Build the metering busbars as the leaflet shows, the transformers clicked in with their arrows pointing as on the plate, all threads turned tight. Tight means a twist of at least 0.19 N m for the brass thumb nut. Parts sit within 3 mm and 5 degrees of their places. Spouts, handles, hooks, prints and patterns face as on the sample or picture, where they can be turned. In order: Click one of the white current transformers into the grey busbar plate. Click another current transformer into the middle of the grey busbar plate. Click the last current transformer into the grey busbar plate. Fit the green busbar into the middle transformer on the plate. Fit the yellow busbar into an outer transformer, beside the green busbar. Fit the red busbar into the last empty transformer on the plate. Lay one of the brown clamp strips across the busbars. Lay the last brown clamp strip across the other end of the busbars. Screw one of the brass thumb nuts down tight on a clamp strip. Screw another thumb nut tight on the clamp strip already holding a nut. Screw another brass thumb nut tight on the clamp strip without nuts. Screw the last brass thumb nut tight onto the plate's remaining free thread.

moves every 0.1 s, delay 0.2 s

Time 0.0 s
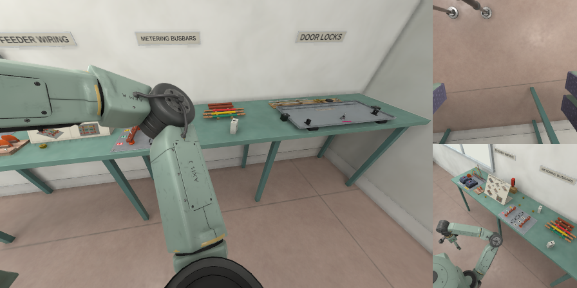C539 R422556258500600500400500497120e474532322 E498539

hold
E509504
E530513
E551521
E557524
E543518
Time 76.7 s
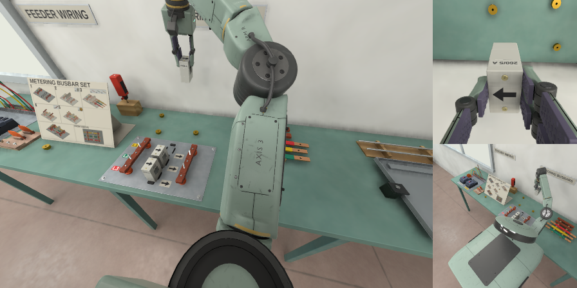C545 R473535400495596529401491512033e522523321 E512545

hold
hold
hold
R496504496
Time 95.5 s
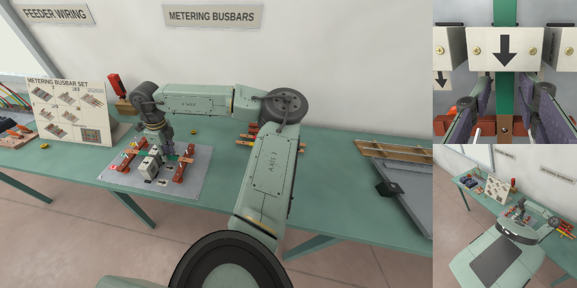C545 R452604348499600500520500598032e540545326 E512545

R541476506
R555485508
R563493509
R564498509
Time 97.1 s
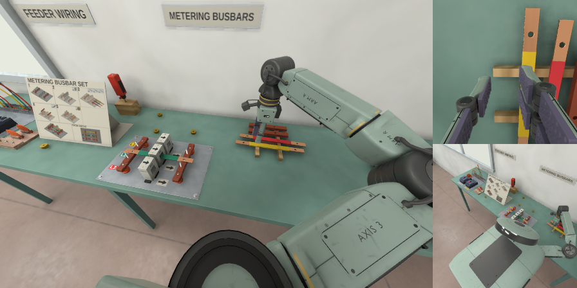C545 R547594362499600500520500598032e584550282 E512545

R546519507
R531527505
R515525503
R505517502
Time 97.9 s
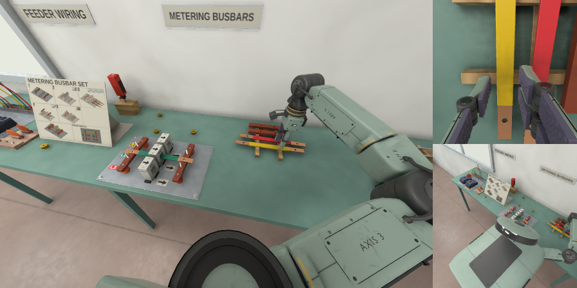C545 R572606365499600500520500598032e588558277 E512545

hold
R500507501
R501514501500500499500
R501515500
R500511500
hold
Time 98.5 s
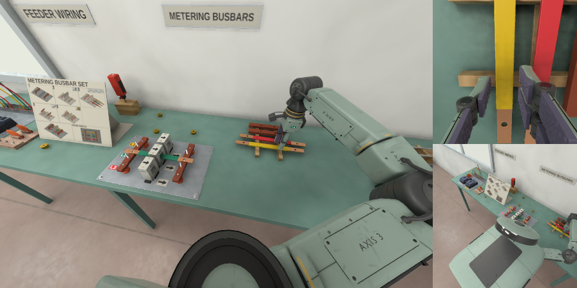C545 R573609365500600500520500598032e589560277 E512545

R500502500
hold
R500500500500500500478
hold
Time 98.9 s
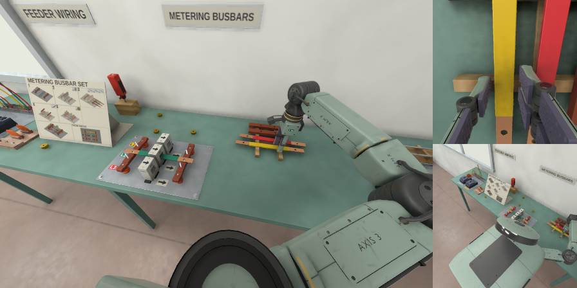C545 R573612365500600500520500598032e589561277 E512545

hold
hold
hold
hold
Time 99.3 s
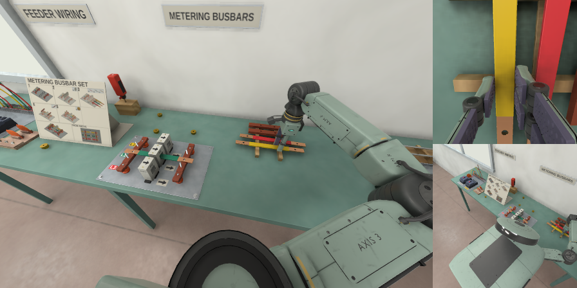C545 R572612365500600500520500598022e589561277 E512545

hold
hold
hold
hold
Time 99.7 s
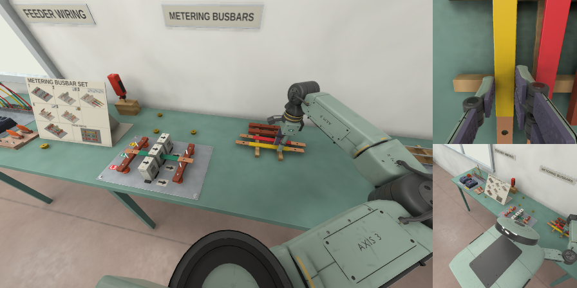C545 R572612365500600500520500598022e589561277 E512545

R500492500
R497482499
R486470498
R474463496
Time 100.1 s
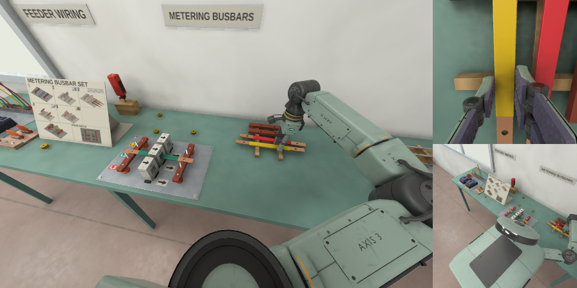C545 R572608365501600500520500598021e588559277 E512545

R457468494
R442479492
R435491491
R432496491
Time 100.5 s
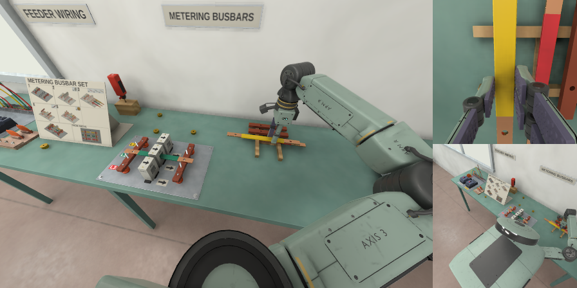C545 R555596363501600500520500598021e586552280 E512545

R434499490
R434499490
R433500491
R435503491
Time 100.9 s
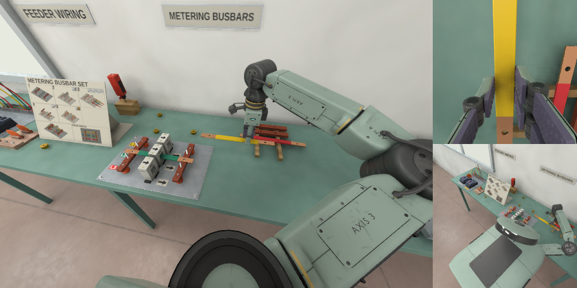C545 R526595359501600500520500598021e580547288 E512545

R447512493
R460520495
R479520497
R492515499
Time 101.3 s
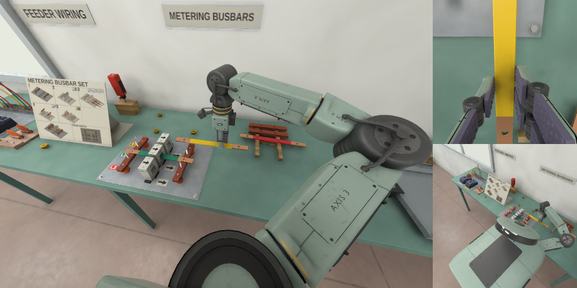C545 R503600356501600500520500598021e573546300 E512545

R499508500500501501500
R500503500
R500501500
hold
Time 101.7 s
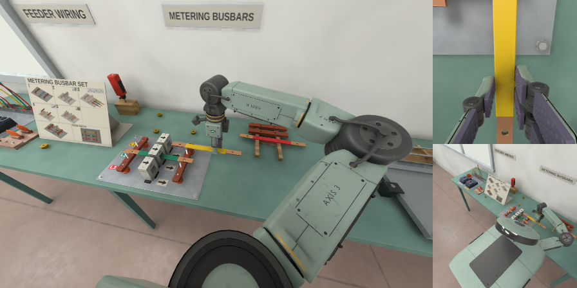C545 R500605355501600500521500598021e572548301 E512545

hold
hold
R495499501
R490499502
R487499503
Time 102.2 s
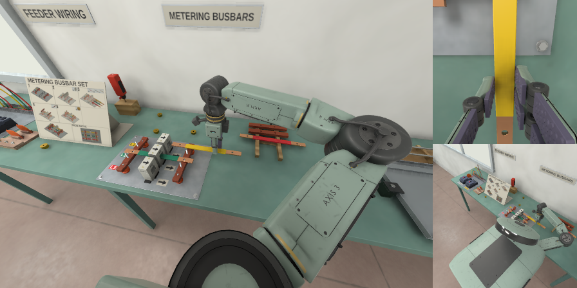C545 R500605356501600500521500598021e572548302 E512545

R485499504501500501500
R481499504
R477499504
R470499506
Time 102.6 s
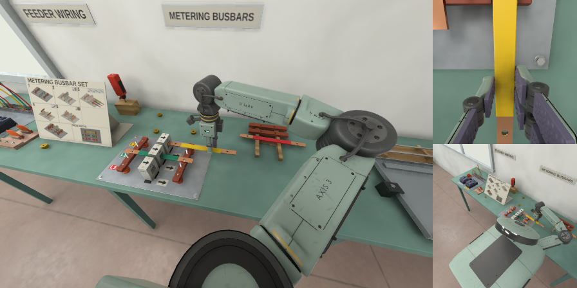C545 R493605357501600500521500598021e568547307 E512545

R464499507
R461500508
R462500508
R462499507
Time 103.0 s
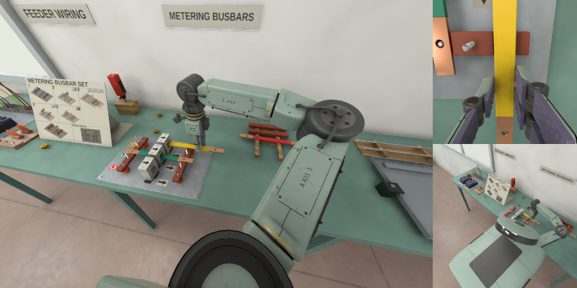C545 R478605360501600500521500598021e557546316 E512545

R462499507
R463499507
R468499507
R478499504
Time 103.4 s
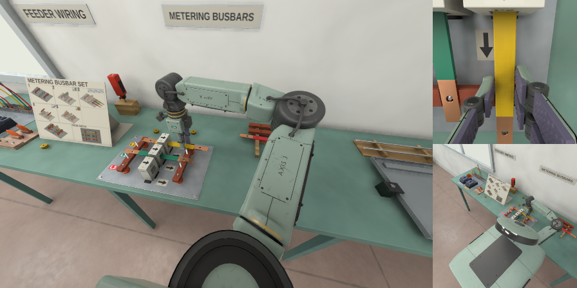C545 R462605363501600500521500598021e543546325 E512545

R487499502
R494499501
R497499501
hold
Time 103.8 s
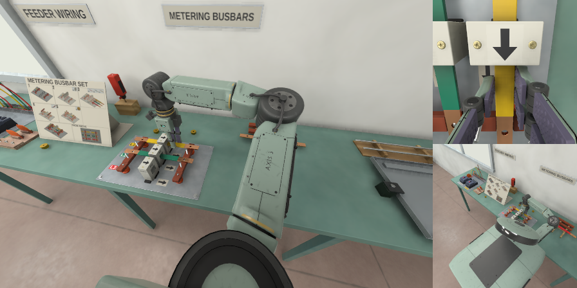C545 R455605365501600500521500598021e538546327 E512545

hold
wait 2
R500501500
R499503500
R499504500
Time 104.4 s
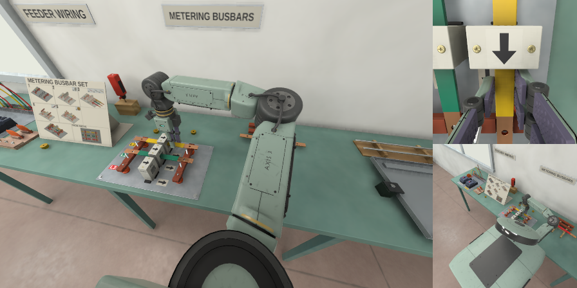C545 R455606365500600500521500598021e537546328 E512545

R500503499
R501503499
R500503500
hold
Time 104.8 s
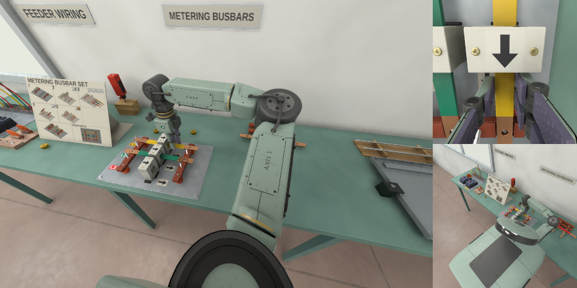C545 R455607365500600500521499598021e537547328 E512545

R500499500
hold
hold
hold
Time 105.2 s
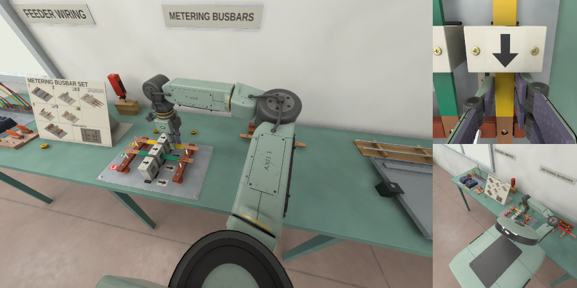C545 R455607365500600500521500598021e537547328 E512545

hold
hold
R500500500500500500510
hold
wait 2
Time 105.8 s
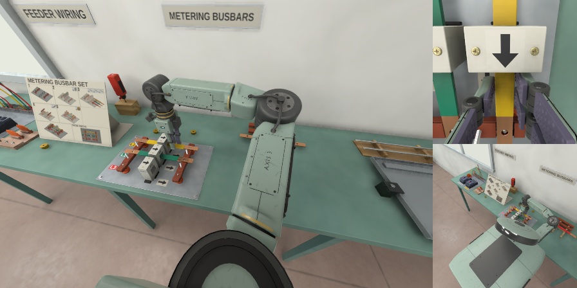C545 R455607365501600500521500598029e537547328 E512545

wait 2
R500493500
R503484501
R513474502
R526469502500500500494
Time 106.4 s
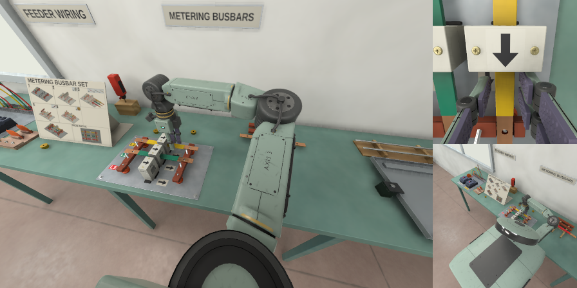C545 R455605365500600500521500598032e538545327 E512545

R543475504
R557486505
R563494506499501500500
R565498506
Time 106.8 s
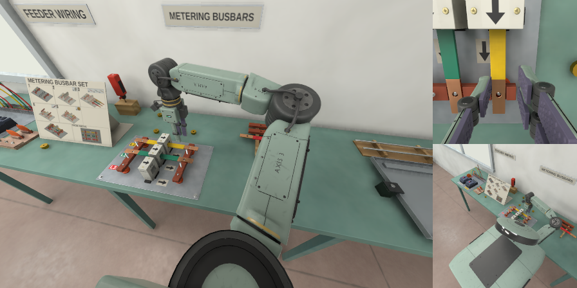C545 R469595366500600501521499598025e549542320 E512545

R564501505
R563501505
R565500506500501499500
R564500506
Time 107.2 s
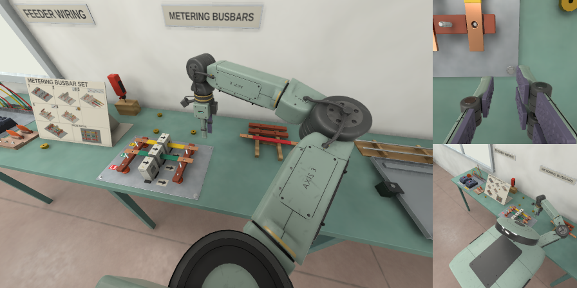C545 R497594368500600500521500598026e566545307 E512545

R564500506
R565500506
R563500506
R563501506500501500500
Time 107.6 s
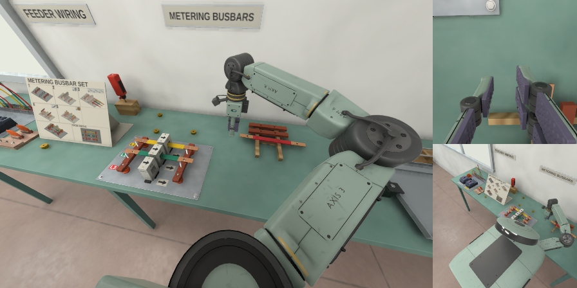C545 R525594371500600500522500597026e576548296 E512545

R564501506
R564501506500501499500
R562503505
R560508505
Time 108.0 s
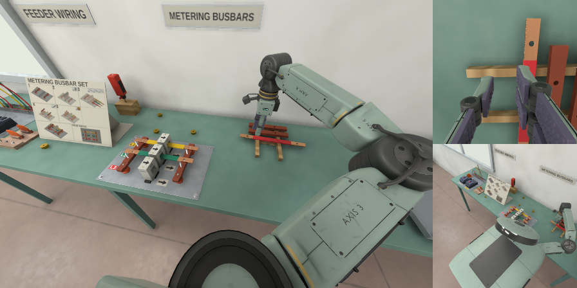C545 R553594373499600500523500597026e582551288 E512545

R548518504
R532527504
R515524503
R504515501
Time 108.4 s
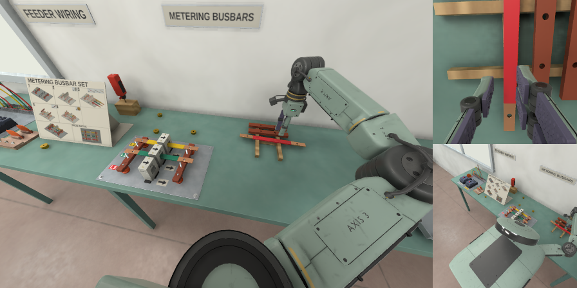C545 R574598375499600500524500597026e583554286 E512545

R500507500
R500504500
hold
R500501500
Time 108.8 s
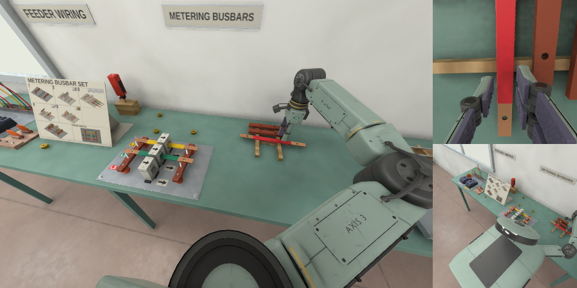C545 R579605375500600500524500597026e585557286 E512545

hold
hold
R499507500500500500509
R499514500
R499516499
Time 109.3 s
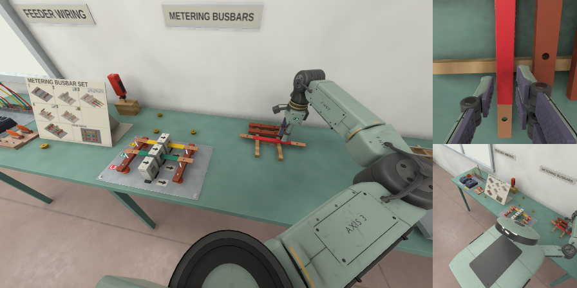C545 R579607375500600500524500597026e585558286 E512545

R500511500
R500506500
hold
hold
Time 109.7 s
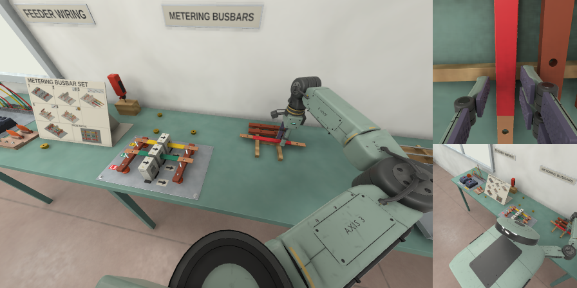C545 R578612375500600500524500597035e585560285 E512545

R500500500500500500475
hold
hold
hold
hold
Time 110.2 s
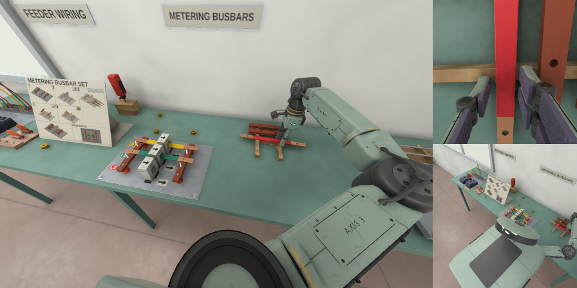C545 R578612375500600500524500597029e585560285 E512545

hold
hold
hold
hold
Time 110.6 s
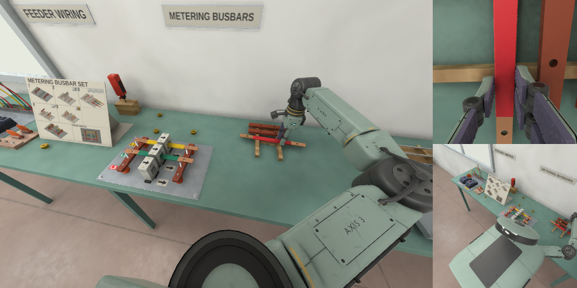C545 R578612375500600500524500597022e585560285 E512545

hold
R500493500
R499484499
R494469496
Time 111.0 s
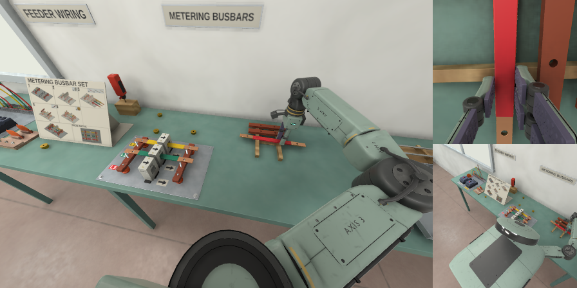C545 R578612375500600500524500597021e585560285 E512545

R487457492500500501500
R474456483
R461462476
R453474470
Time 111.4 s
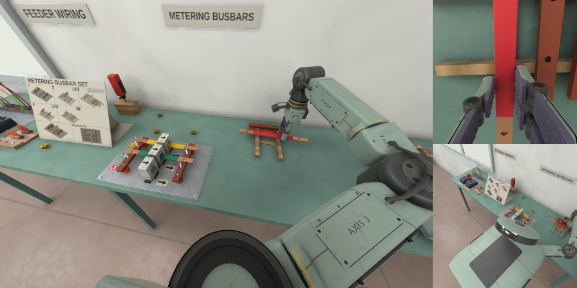C545 R574598372500600500524500597021e584552283 E512545

R449484467
R447492466499499501500
R447497466
R446499466500499501500
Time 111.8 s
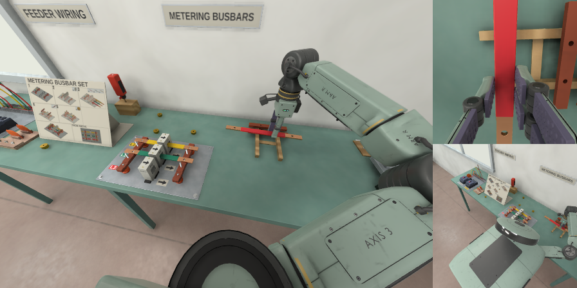C545 R557589361501600500524499597021e585547278 E512545

R446499466
R445499465
R446500466499499502500
R445500466
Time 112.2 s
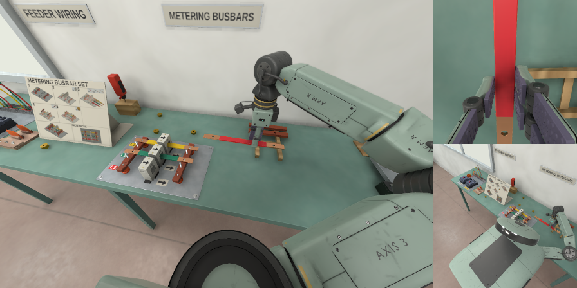C545 R531588345501600501522499598021e584542274 E512545

R446500466e490491515
R447500467e490501525
R451502469499499501500e489501528
R464510478e490499521
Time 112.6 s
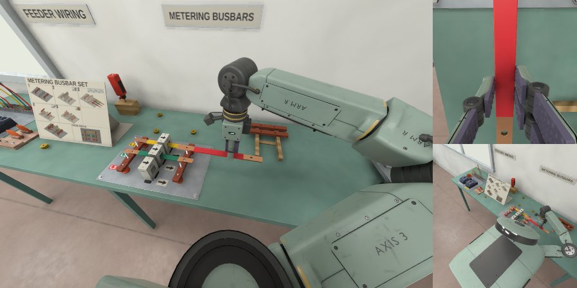C545 R508588330501600500521499598021e580539281 E512545

R476519485e495510519
R488529493500500502500e502528519
R496534498
R499528500
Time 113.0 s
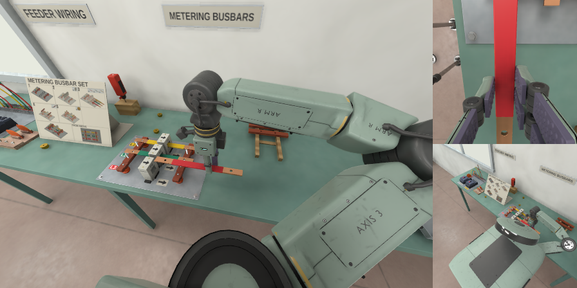C545 R494594322501600500520500598021e578543290 E512545

R499518499
R500507500
R500501500
hold
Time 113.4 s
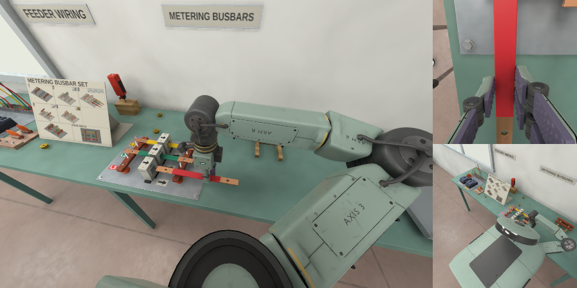C545 R493605321500600500520500598021e579548292 E512545

hold
R495499501
R490499502
R486499503
R484499503
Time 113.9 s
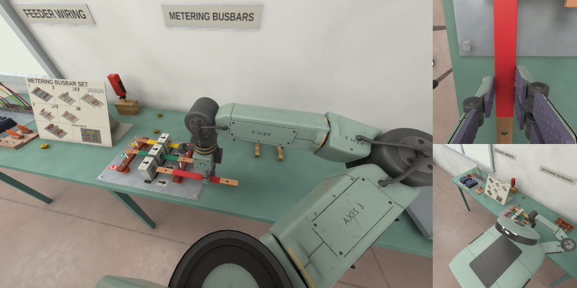C545 R492605322500600500521500598021e577547294 E512545

R481499504
R478499505
R471499506
R464499507e470496530
